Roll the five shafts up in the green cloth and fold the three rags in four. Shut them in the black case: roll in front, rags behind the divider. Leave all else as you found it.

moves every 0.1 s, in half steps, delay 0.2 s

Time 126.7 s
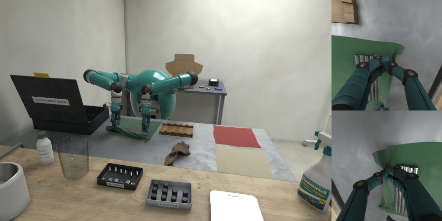C520 R423639551495597475517525595000t500494646i512505647m488504648e370577615 L470640543495597475483474405000t500500644i512498646m488499646e541569587

R502498519488500501500 L502498519488500501500
R502502519490500503500 L502500516488500501500t500505501i500498500m500497500
R504502518490500503500 L502500516490500503500
R502504516490500503500 L504504518491500502500
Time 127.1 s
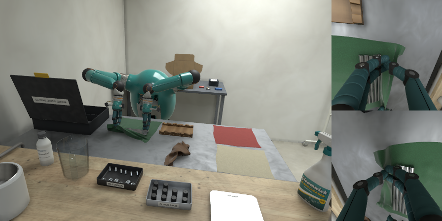C520 R424639555494594467516534593000t500494646i512505647m488504648e367576618 L471639546494594466484466408000t500501644i512498646m488498646e544567588

R502506516490500500500 L504506518491500502500t500503501i500499500m500498500
R504508518490500500500 L502508516490500500500
R504508518490500503500 L502508516488500501500m500498501
R502508516490500503500 L502508516488500501500t500504501i500498501e504492505
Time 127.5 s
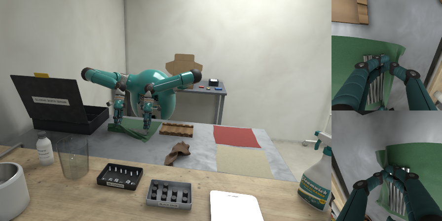C520 R425640558493591459516541590000t500494646i512505647m488504648e365576619 L471640550493591459484459410000t500501642i512498645m488498645e546566589

R502508516488500501500 L502510516488500501500m500497501
R501512517487500503500 L502512516487500503500
R502514516487500503500e497498502 L502514516487500503500t500504501i500497501
R503514513487500503500 L503514513487500503500
